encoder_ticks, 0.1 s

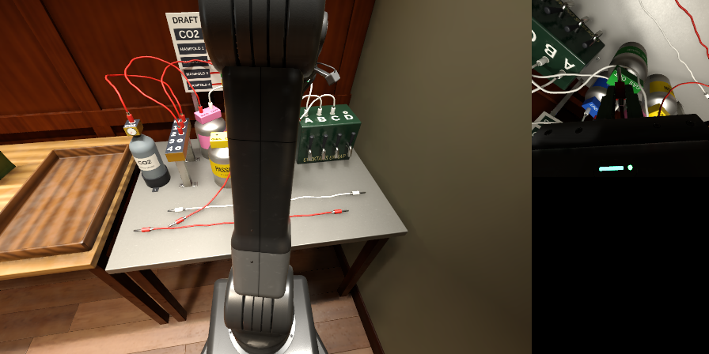R joints 8 20 75 4 70 -65, 561 -122 349, 25 3 -97, -80 57 -19, 14. Torso joints 403. Base. Head -2 45. Camera -87 -4 697, 71 -3 -71, -4 -100 0
2139,2280,2902,2092,2847,1314,14,403,0,0,2048,2020,2560

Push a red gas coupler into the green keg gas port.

2144,2286,2897,2177,2812,1342,0,403,0,0,2048,2020,2560
